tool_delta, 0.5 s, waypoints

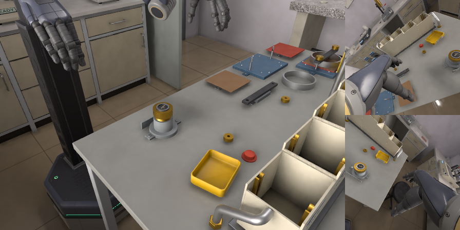R -242 222 541, 0 100 0, 70 0 -71, 96, tips 15 -12 123, 21 106 124, 4 106 125, -13 107 122, -28 104 102. L 95 233 801, 0 100 0, -70 0 71, 96, tips 15 12 123, 21 -106 124, 4 -106 125, -13 -107 122, -28 -104 102. Base. Camera 506, -1 59 81, 100 1 0

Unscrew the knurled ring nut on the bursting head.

R498499500500500500500 L502501499500500500500 B599448500
